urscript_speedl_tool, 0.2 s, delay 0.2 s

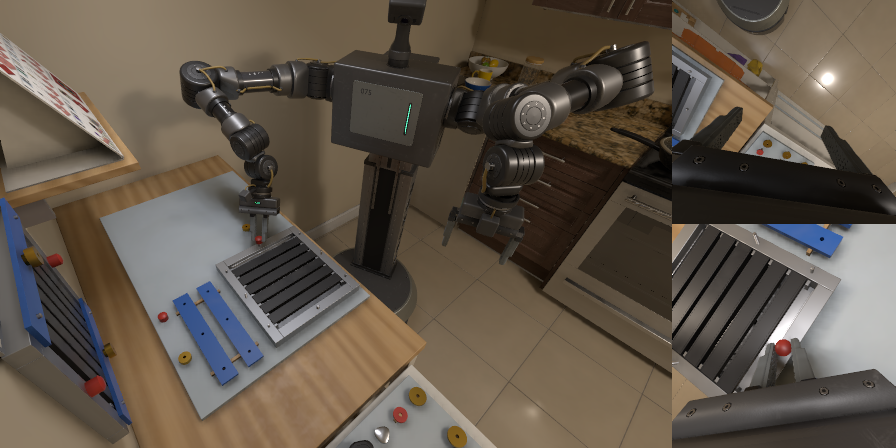R -201 700 721, -4 87 -49, -100 0 7, 21. L 320 502 501, 0 100 0, 91 0 -41, 110. Base. Camera 1621, 3 66 75, 100 -4 0

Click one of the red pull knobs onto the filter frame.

speedl(in_tool([-0.001, 0.000, 0.003, 0.00, 0.00, 0.00]), a=5) # right
rq_move(229) # right
speedl(in_tool([0.000, 0.000, 0.000, 0.00, 0.00, 0.00]), a=5) # left
rq_move(0) # left
set_base([0.000, 0.000, 0.00])
